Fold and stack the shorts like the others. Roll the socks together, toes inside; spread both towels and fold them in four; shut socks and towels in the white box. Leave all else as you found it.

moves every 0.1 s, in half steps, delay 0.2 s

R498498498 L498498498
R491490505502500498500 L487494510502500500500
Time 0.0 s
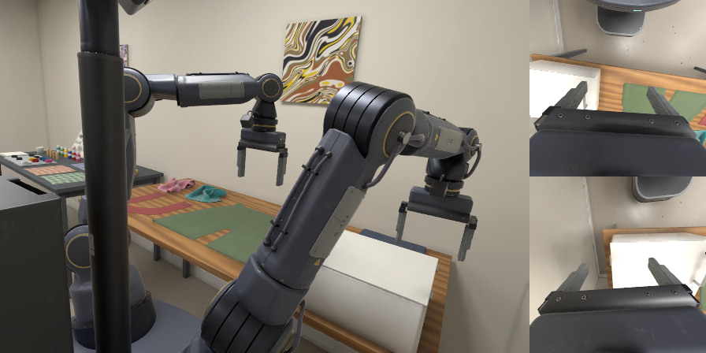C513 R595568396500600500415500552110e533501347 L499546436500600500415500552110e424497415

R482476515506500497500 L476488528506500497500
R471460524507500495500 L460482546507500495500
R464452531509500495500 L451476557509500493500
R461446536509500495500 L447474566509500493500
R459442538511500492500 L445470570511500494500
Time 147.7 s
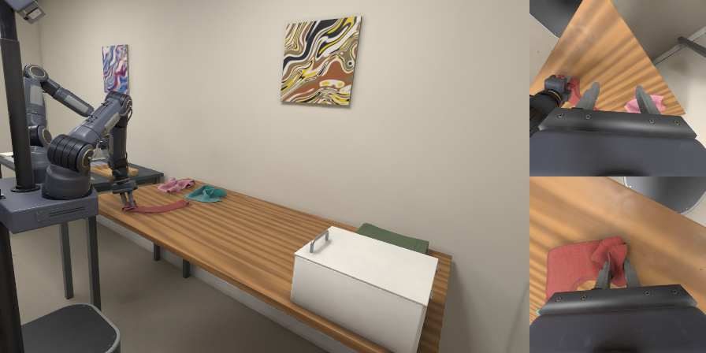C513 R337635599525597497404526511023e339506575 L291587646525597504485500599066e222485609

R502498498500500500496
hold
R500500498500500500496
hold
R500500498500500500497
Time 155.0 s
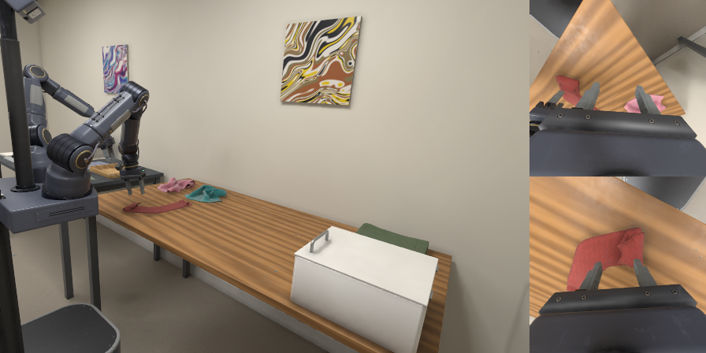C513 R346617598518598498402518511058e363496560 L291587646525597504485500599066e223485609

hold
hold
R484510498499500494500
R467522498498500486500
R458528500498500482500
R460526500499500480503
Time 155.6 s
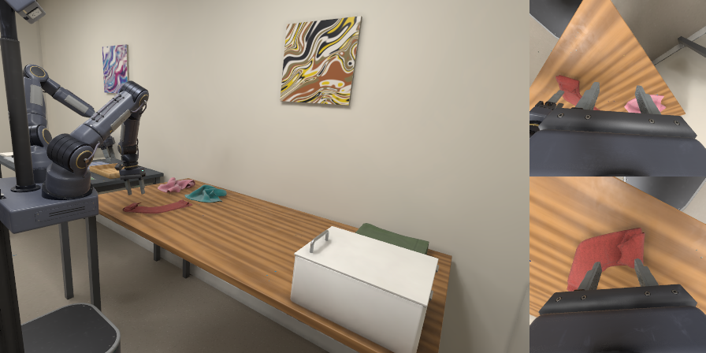C513 R344618598520598498403520511061e358498564 L292587646525597504485500599066e222485609

R462524499499500482500
R464524499499500482500e440530535
R478524499498500488500e463528527
R494524497499500496495
R506524497500500500500
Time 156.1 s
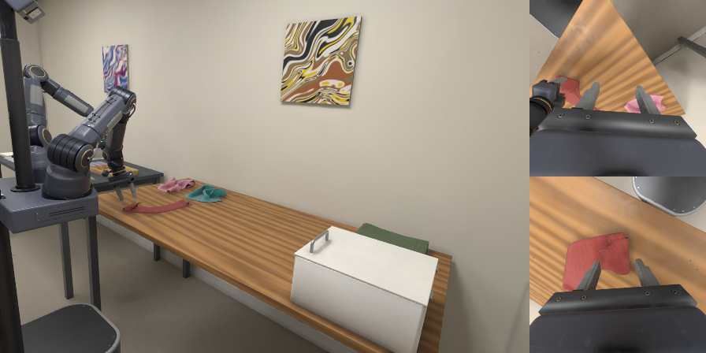C513 R334625599536593496408536511064e342504573 L291587646525597504485500599066e222485609

R506526497
R504524497500500500497
R504522497500500500496
R506514497501500504496
R506508497503500510496
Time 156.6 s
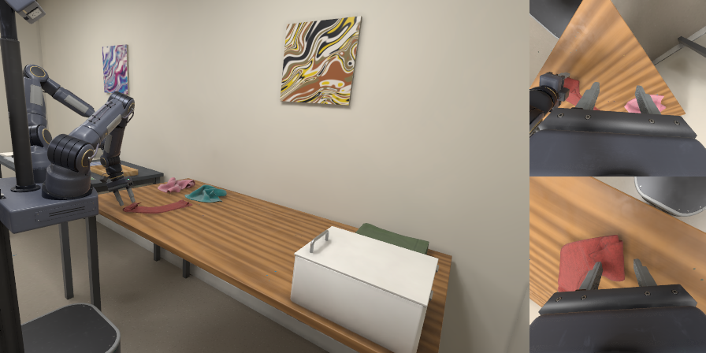C513 R335632599537593495408537511055e341509577 L291587646525597504485500599066e222485609

R504504497504500516496
R504504497502500518496
R504504497502500518496
R506506497502500518496
R504504497502500516496
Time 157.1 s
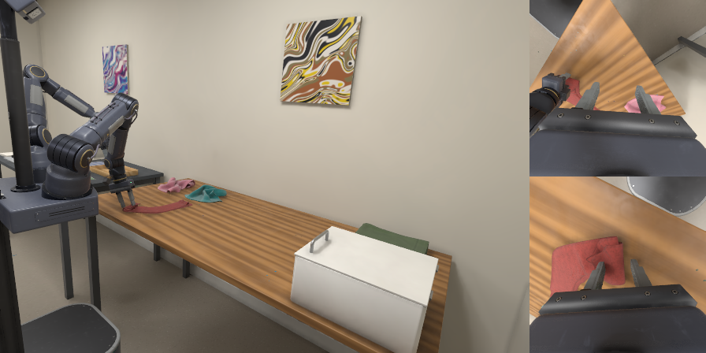C513 R336634599527596497404527511045e349508575 L291587646525597504485500599066e222485609

R504502497502500514496
R502502498501498508496
R504502497500500500496
R504500497499500496496
R504500497499500496496
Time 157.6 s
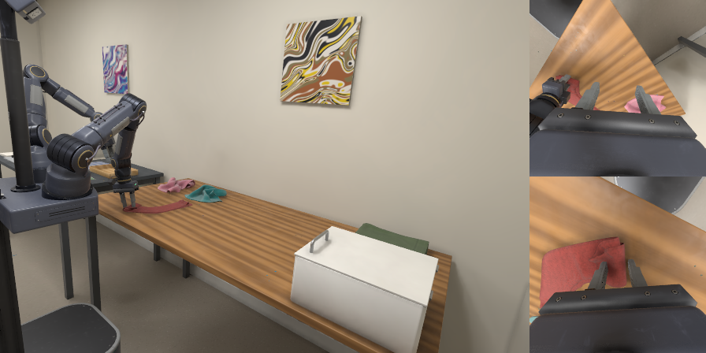C513 R337635599516599499402516511035e355509573 L291587646525597504485500599066e222485609

R504500497499500496496
R503500495499500496496
R506500497499500496496
R506500497499500496496
R506500497499500496496
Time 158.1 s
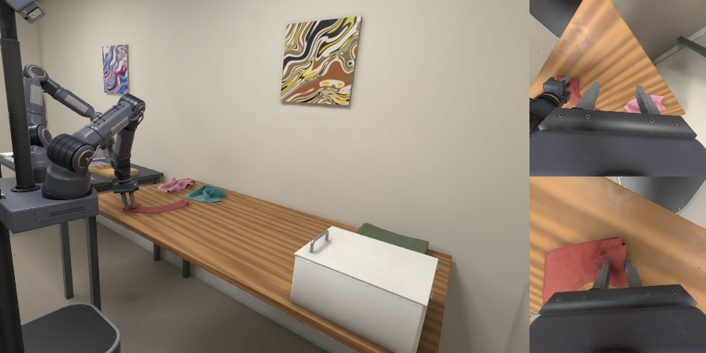C513 R338635598520598498403520511026e353509574 L291587646525597504485500599066e222485609

R504500497499500496496
R504502497499500496496
R504502497499500496496
R503500495500500498496
R501500496500500500496
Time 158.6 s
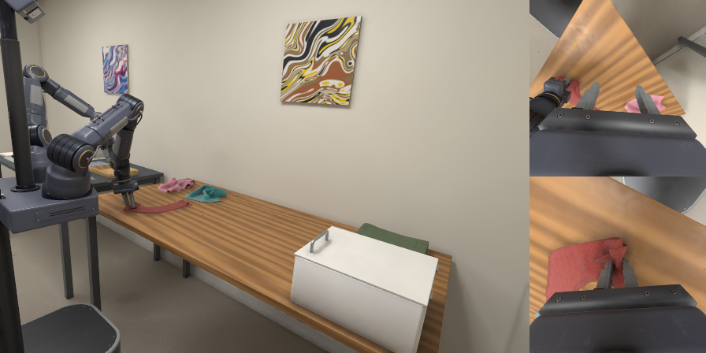C513 R339635598523597497403524511016e351509575 L291587646525597504485500599066e222485609

hold
R500500498500500500497
hold
R500500498500500500497
hold
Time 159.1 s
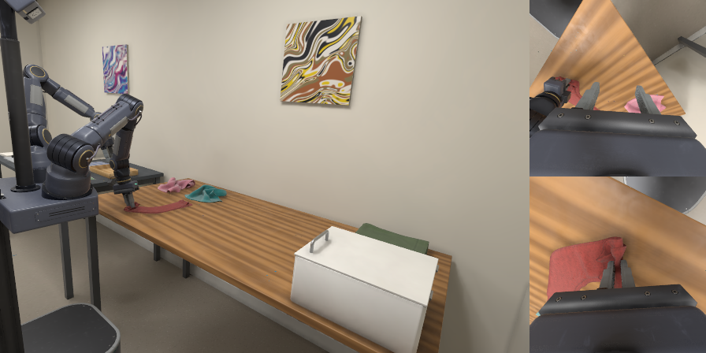C513 R339635598524597497404524511011e351509575 L291587646525597504485500599066e222485609

R501502496500500502497
hold
hold
hold
R502494498501500508500
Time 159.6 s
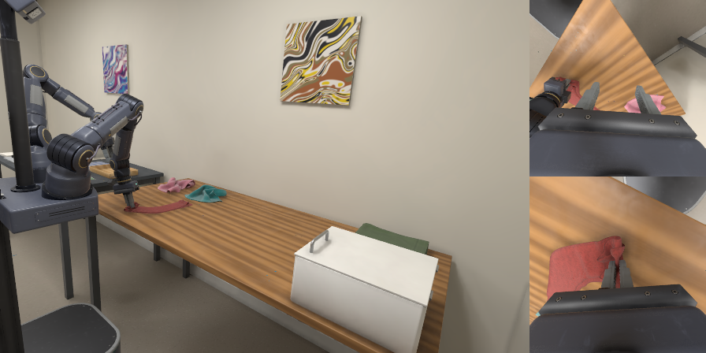C513 R339635598524597497404524511007e351509574 L291587646525597504485500599066e222485609

R504486497502500518500
R508480497503500524500
R506480497503500524500
R505480495503500522500
R506480497503500522500
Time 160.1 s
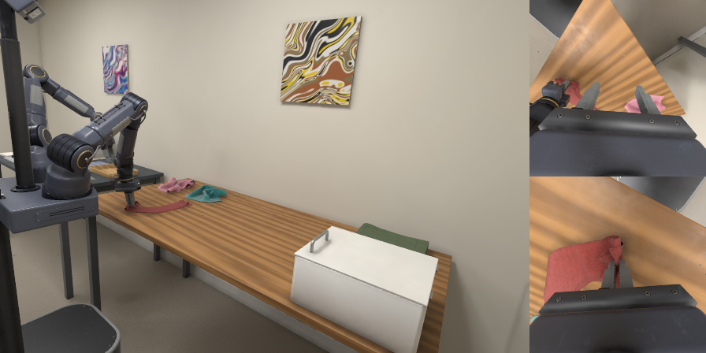C513 R340633598512599499401512511007e362507569 L291587646525597504485500599066e222485609

R508484497503500522500
R512488496501500524500
R514488496502500526500
R518484496504500530500
R518484496504500532500
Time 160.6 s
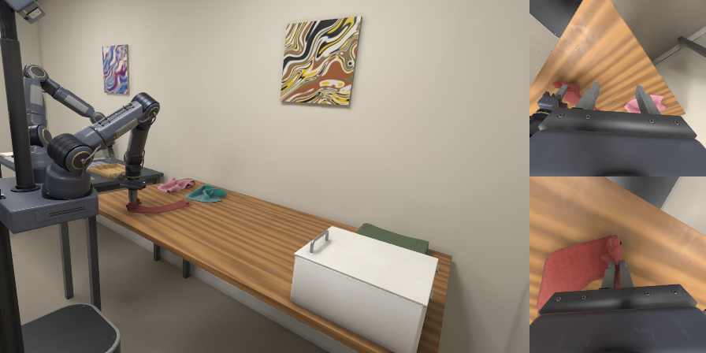C513 R342629598492600501401492511007e379509559 L291587646526597504485500599066e222485609

R518484496504500532500
R516484498504500528500
R512486496503500522500
R506492497502500514500
hold
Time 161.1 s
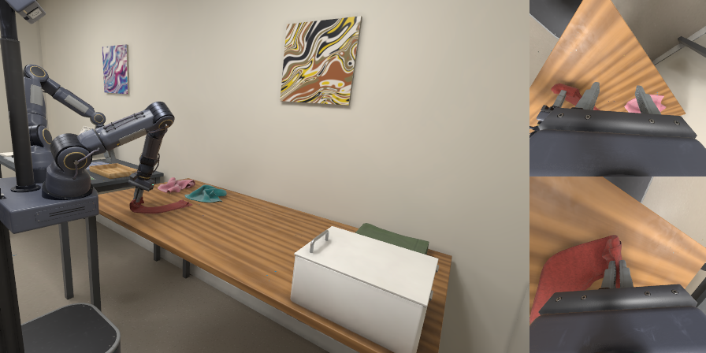C513 R347625598467594504406466510007e397517544 L292587646525597504485500599066e222485609

hold
hold
hold
hold
hold
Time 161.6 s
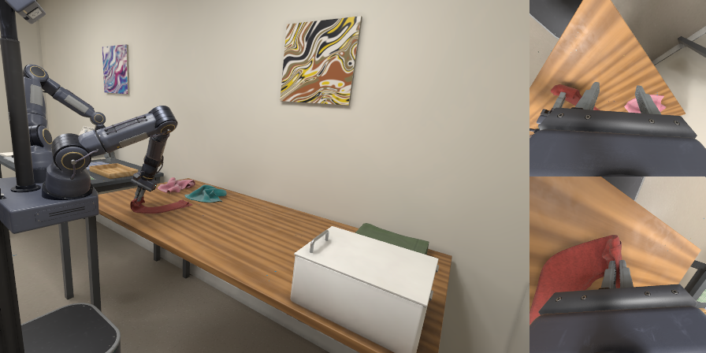C513 R347624597463593505408462510007e398519543 L291587646525597504485500599066e222485609

R498500498
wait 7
R502500498499500510500
R502500498501500520500
R504500497502500530500
R504498497505500534500e547574449
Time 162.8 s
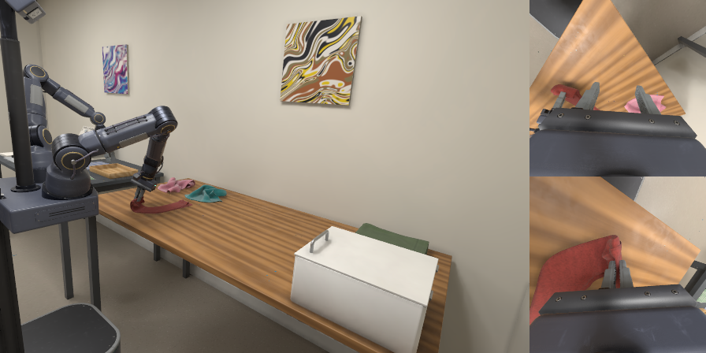C513 R347624597459591505410458510007e401523540 L291587646526597504485500599066e222485609

R506498497505502538500
R506498497505502538500
R506496499505500538500
R504496497505500536500
R504498497502500532500
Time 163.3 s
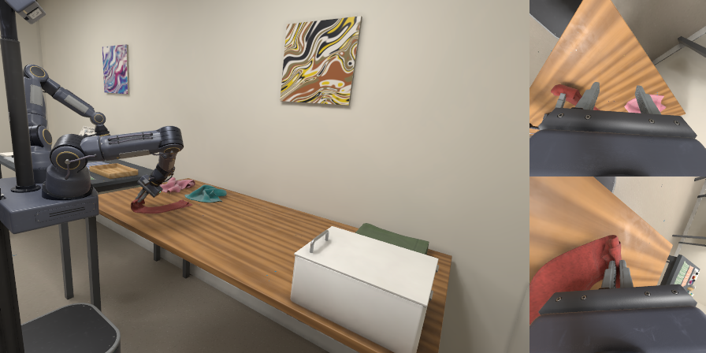C513 R349624597433574508427433509007e411542528 L292587646525597504485500599066e222485609

R504498497502500526500
R508504499502500518500
R514512496501500510500
R518518496501500506500
R518518496501500504500
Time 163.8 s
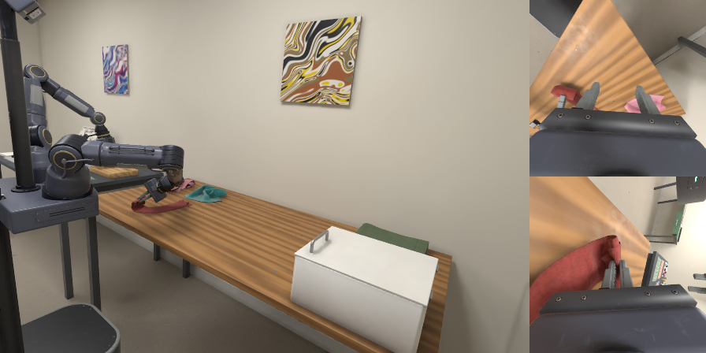C513 R350625597418556510444417506007e412555523 L292587646525597504485500599066e222485609

R516514496
R518512498
R518510498500500498500
R518510498
R516510496500500498500
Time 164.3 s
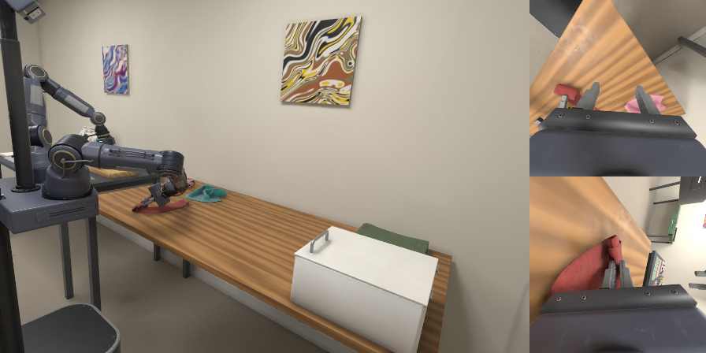C513 R355629596417554510446416506007e412558522 L292587646525597504485500599066e222485609

R516510496500500498500
R510506497
hold
hold
hold
